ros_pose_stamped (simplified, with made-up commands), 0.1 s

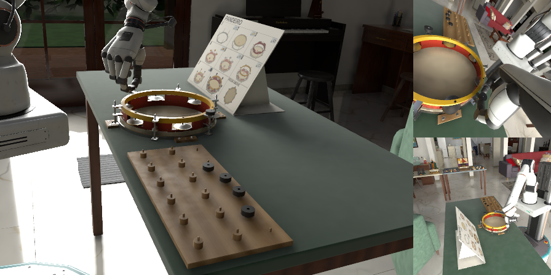R 489 153 57, 1 -1 -100, -83 -56 0, 8, tips 24 45 154, 25 86 156, 9 64 89, -14 61 80, -31 59 72. Base. Camera -146 -936 426, 61 69 -38, 76 -64 6
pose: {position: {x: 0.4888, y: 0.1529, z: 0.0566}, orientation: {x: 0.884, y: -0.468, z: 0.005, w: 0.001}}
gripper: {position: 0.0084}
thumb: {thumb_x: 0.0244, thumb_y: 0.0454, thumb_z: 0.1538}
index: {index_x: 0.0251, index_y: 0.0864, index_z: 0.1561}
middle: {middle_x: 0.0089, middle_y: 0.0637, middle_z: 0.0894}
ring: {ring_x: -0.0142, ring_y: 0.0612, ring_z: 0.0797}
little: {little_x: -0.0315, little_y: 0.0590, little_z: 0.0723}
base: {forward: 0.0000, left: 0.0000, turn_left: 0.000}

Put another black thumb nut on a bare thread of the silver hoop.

pose: {position: {x: 0.4901, y: 0.1544, z: 0.0556}, orientation: {x: 0.769, y: -0.639, z: -0.001, w: -0.001}}
gripper: {position: 0.0000}
thumb: {thumb_x: 0.0255, thumb_y: 0.0534, thumb_z: 0.1508}
index: {index_x: 0.0262, index_y: 0.0789, index_z: 0.1529}
middle: {middle_x: 0.0089, middle_y: 0.0645, middle_z: 0.0898}
ring: {ring_x: -0.0146, ring_y: 0.0606, ring_z: 0.0803}
little: {little_x: -0.0309, little_y: 0.0590, little_z: 0.0722}
base: {forward: 0.0001, left: 0.0000, turn_left: 0.000}
